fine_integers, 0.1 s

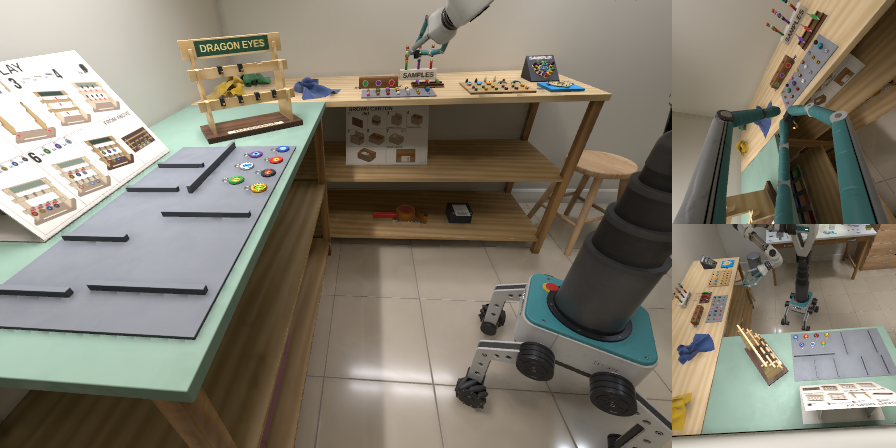R 656 -232 1020, 64 -65 -42, -22 37 -90, 13, tips 0 -13 200, 12 7 200, -11 6 200. Base. Camera 263 849 1143, 46 -67 -58, -84 -54 -5
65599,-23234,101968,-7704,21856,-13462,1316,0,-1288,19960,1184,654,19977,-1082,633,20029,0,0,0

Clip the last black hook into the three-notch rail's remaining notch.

66252,-23926,107024,-8755,20744,-13892,0,0,-1306,19906,324,506,19719,-288,533,19774,10,-12,2
